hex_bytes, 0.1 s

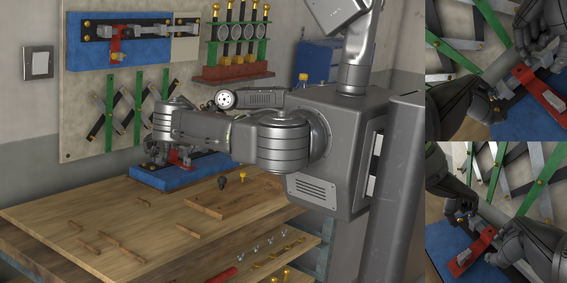R -44 542 1624, -14 92 -35, -92 0 38, 17, tips 12 19 105, 12 60 105, 6 36 62, -8 34 55, -18 33 50. L -114 558 1546, 0 100 0, 76 0 -65, 16, tips 13 -19 105, 13 -59 106, 5 -36 62, -8 -33 56, -18 -33 50. Base. Camera 636, 3 30 95, 100 -9 0

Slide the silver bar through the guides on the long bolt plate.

80A7FA7F6800800800C9B80080080080080F8008008008008008008008008008007F07FC7FD800800800CD98008008007F77F3804800800800800800800800800800800800800
